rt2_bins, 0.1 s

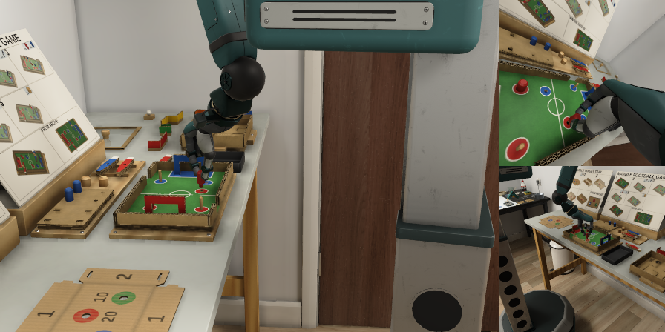R 348 -190 63, 5 -3 -100, 80 -59 6, 4, tips 15 32 124, 17 58 125, 6 45 63. Base. Camera -63 850 463, 27 -90 -33, -96 -28 -2

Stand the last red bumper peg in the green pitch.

0 128 128 128 128 128 128 255 129 129 128 128 128 128 128 128 128 128 128 128
